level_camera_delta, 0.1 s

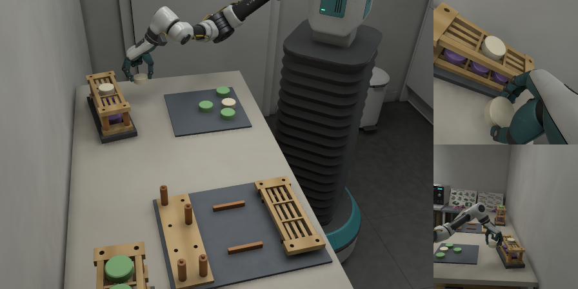R -265 790 1414, 0 100 1, -99 1 -15, 45, tips 15 15 124, 24 75 126, 7 75 125, -10 40 59, -21 39 54. Base. Camera 912, 1 61 79, 100 -1 0

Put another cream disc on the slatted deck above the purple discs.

R448475489500497501485t501516498i499491499m499493498r500501499l500501499 B500500500
